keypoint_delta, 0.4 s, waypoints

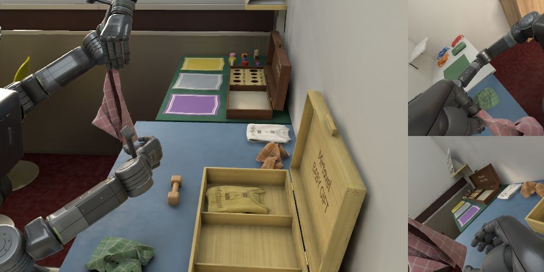R -203 544 982, -60 23 77, 79 0 61, 31, tips 15 24 124, 21 70 125, 4 70 125, -13 70 121, -27 73 109. L -264 347 1089, -5 100 -5, 16 6 99, 0, tips 13 -45 123, 21 -51 126, 2 -46 125, -13 -47 121, -28 -49 109. Base. Camera 1561, -1 47 88, 100 1 0

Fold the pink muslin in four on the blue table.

R503504499498496500498495500t500500500i500500500m500499500r500500500l500499500 L500500498502500501500500501t506470484i498521491m502508496r500500500l500499500 B500500500
